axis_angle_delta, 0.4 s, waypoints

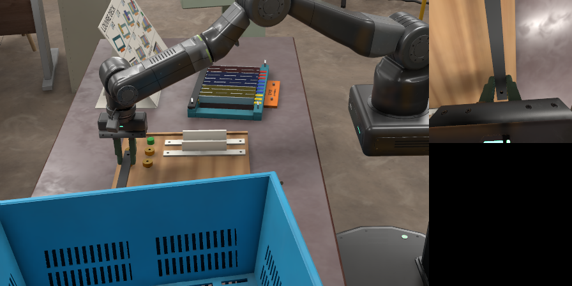R 768 195 83, 0 0 -100, 100 0 0, 21. Base. Camera 516 1531 951, 2 -85 -53, -100 -1 -2

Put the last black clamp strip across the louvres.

position: -7.5 -12.5 1.6; rotation: -0.01 0.00 -1.00 1.7; gripper: 0.0
base: 0.0 0.0 0.0
